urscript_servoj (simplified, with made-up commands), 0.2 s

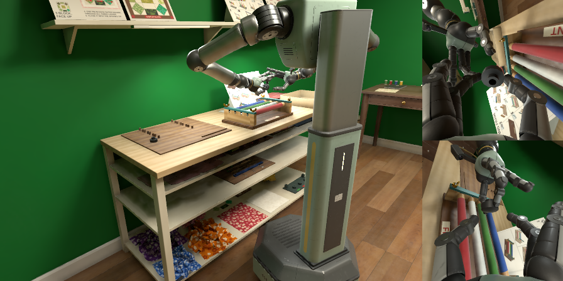R joints 41 70 -74 110 -10 28 93, 490 -133 239, 27 92 -26, 70 0 71, 51, tips 0 -35 145, 23 101 130, 0 34 146, -23 102 129. L joints 61 43 -101 108 5 3 41, 496 -76 227, 27 -93 -26, 21 32 -92, 37, tips 0 29 145, 23 -79 144, 0 -26 147, -23 -85 143. Torso joints 851. Base. Camera -905 958 503, 85 -39 -34, -43 -90 -5
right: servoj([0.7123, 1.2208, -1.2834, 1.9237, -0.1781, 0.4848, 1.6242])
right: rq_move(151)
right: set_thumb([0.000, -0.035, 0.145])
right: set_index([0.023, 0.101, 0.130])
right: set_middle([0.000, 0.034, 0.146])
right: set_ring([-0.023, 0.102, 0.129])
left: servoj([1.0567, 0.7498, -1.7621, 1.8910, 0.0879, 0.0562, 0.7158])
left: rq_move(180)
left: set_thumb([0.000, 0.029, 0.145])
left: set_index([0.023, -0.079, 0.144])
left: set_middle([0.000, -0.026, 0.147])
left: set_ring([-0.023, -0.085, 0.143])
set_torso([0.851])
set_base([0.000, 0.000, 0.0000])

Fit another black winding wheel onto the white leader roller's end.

right: servoj([0.7112, 1.2151, -1.2838, 1.9247, -0.1781, 0.4780, 1.6228])
right: rq_move(150)
right: set_index([0.023, 0.103, 0.129])
right: set_ring([-0.023, 0.102, 0.130])
left: rq_move(211)
left: set_thumb([0.000, 0.023, 0.144])
left: set_middle([0.000, -0.017, 0.144])
left: set_ring([-0.023, -0.090, 0.139])
set_base([0.000, 0.000, 0.0005])
